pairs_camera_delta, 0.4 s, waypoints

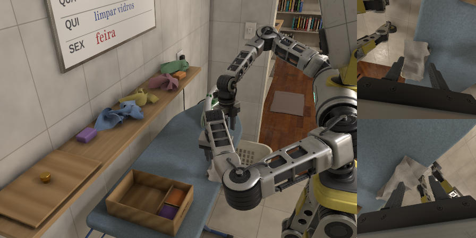R 205 46 1244, 9 88 46, 79 -34 50, 56. L 142 147 1076, 14 70 70, -92 -17 35, 56. Base. Camera 1653, -2 -87 -50

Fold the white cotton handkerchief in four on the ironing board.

R: position x=+15 y=+6 z=-2 rotation rx=+4.2 ry=-24.0 rz=-4.2 | L: position x=+11 y=+9 z=-5 rotation rx=+3.8 ry=-3.1 rz=+5.2
